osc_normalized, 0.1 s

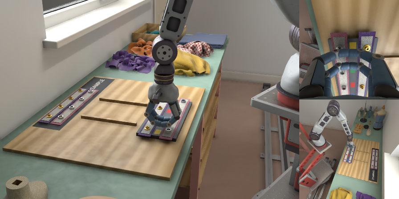R 575 -319 43, 0 0 -100, 48 -88 0, 0, tips 19 -6 129, 18 4 129, -18 5 130, -18 -5 130. Base. Camera 1322 362 581, -65 -64 -41, -71 71 0

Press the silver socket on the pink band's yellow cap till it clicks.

[-0.016, 0.032, -0.010, 0.000, 0.000, 0.000, 1.00, 0.000, 0.000, 0.000, 0.000, 0.000, 0.000, 0.000, 0.000, 0.000, 0.000, -0.006, 0.007, 0.000, 0.000, 0.000]
